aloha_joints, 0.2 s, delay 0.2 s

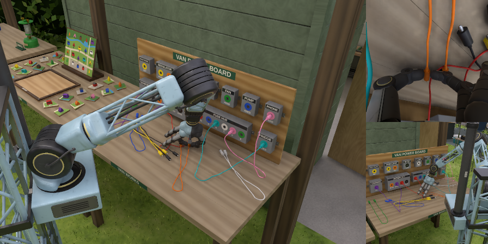R joints 15 61 52 108 -64 34 -80, 649 314 7, 4 25 -97, -88 46 9, 13, tips 0 -18 158, 30 125 156, 0 18 159, -30 124 157. Torso joints 534. Base. Camera 178 -888 985, 29 79 -54, 94 -34 1
[0.267, 1.072, 0.904, 1.889, -1.118, 0.586, -1.405, 0.08, 0.000, -0.018, 0.158, 0.030, 0.125, 0.156, 0.000, 0.018, 0.159, -0.030, 0.124, 0.157, 0.534, 0.000, 0.000, 0.000]

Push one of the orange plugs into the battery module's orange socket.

[0.252, 1.065, 0.883, 1.894, -1.141, 0.571, -1.379, 0.02, 0.000, -0.014, 0.158, 0.030, 0.125, 0.157, 0.000, 0.014, 0.160, -0.030, 0.124, 0.157, 0.534, 0.000, 0.000, 0.000]
